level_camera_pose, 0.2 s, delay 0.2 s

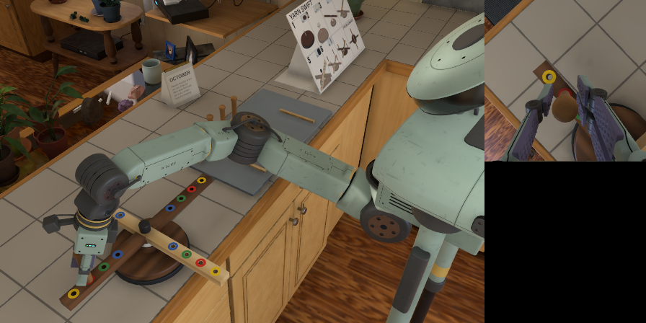R -347 751 563, -36 93 -8, -22 0 98, 33. Base. Camera 869, -2 64 77, 100 3 0
R413688391464593492478500598033 B500500500

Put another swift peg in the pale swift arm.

R420683394464593493480500598033
